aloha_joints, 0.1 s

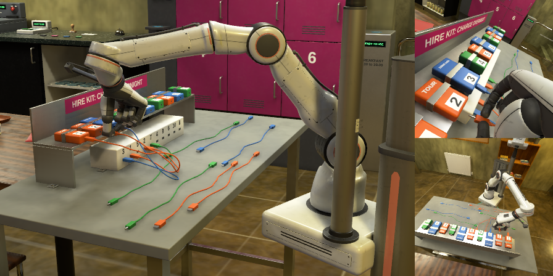R joints -51 31 69 -73 110 89, 570 398 946, 17 7 -98, 41 -91 0, 0, tips 24 53 154, 27 81 157, 9 65 87, -14 62 78, -32 60 71. Torso joints 360. Base. Camera -793 1290 1401, 70 -65 -28, -68 -73 0
[-0.897, 0.546, 1.201, -1.270, 1.919, 1.548, 0.00, 0.024, 0.053, 0.154, 0.027, 0.081, 0.157, 0.009, 0.065, 0.087, -0.014, 0.062, 0.078, -0.032, 0.060, 0.071, 0.360, 0.000, 0.000, 0.000]

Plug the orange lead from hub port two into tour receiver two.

[-0.897, 0.546, 1.202, -1.270, 1.918, 1.549, 0.00, 0.027, 0.064, 0.149, 0.028, 0.069, 0.150, 0.009, 0.065, 0.088, -0.015, 0.062, 0.078, -0.031, 0.060, 0.070, 0.360, 0.000, 0.000, 0.000]
